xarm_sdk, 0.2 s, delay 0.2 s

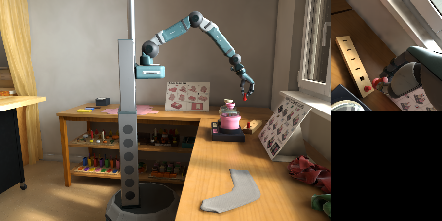R 673 -116 1007, -16 4 -99, 96 -21 -16, 8, tips 15 35 124, 21 58 125, 4 56 124. Base. Camera -48 -1738 1224, 12 98 -19, 99 -12 -1
arm.set_servo_cartesian([672.6, -115.6, 1006.9, -170.5, 0.0, 77.8])
arm.set_gripper_position(67)
arm.move_thumb(14.9, 34.8, 123.8)
arm.move_index(21.0, 58.4, 125.3)
arm.move_middle(3.9, 56.2, 124.4)
base.move(0.0, 0.0, 0.0)

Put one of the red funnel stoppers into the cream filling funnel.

arm.set_servo_cartesian([591.2, -107.8, 1039.4, -170.2, -0.4, 76.5])
arm.set_gripper_position(0)
arm.move_thumb(16.2, 45.9, 120.5)
arm.move_index(20.3, 49.2, 122.2)
arm.move_middle(4.1, 53.4, 123.0)
